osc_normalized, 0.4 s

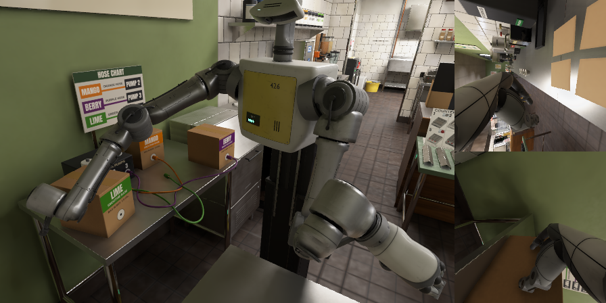R 690 -393 121, -64 -32 -70, 45 -89 0, 46, tips 12 8 134, 16 93 136, 6 47 80, -11 43 71. L 294 537 275, -69 14 -71, -19 -98 -1, 14, tips 15 -30 134, 17 -72 135, 7 -47 80, -11 -43 71. Base. Camera 826 559 709, -63 -66 -41, -73 68 2

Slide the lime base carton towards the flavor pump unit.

[-0.005, -0.001, -0.014, 0.000, 0.000, 0.000, 0.12, 0.000, 0.000, 0.000, 0.000, 0.000, 0.000, 0.000, 0.000, 0.000, 0.000, 0.000, 0.000, 0.001, 0.002, -0.001, 0.000, 0.000, 0.000, 0.75, 0.000, 0.000, 0.000, 0.000, 0.000, 0.000, 0.000, 0.000, 0.000, 0.000, 0.000, 0.000, 0.000, 0.000, 0.000]
